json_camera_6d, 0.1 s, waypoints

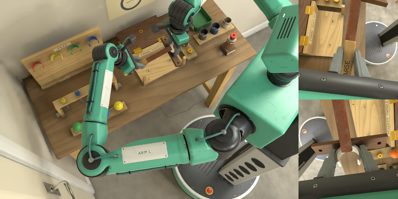R 101 -216 1167, -5 44 90, -43 -82 38, 47. L -36 -149 1157, 57 5 82, 42 84 -35, 21. Base. Camera 1261, 0 -39 -92
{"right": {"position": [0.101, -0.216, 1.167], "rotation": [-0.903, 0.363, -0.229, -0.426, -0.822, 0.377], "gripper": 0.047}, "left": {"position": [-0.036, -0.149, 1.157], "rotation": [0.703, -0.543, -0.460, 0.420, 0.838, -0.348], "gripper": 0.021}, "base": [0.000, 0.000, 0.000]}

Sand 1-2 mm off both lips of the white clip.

{"right": {"position": [0.100, -0.215, 1.166], "rotation": [-0.904, 0.411, -0.119, -0.423, -0.821, 0.384], "gripper": 0.041}, "left": {"position": [-0.036, -0.149, 1.157], "rotation": [0.700, -0.541, -0.466, 0.418, 0.839, -0.347], "gripper": 0.000}, "base": [0.000, 0.000, 0.000]}
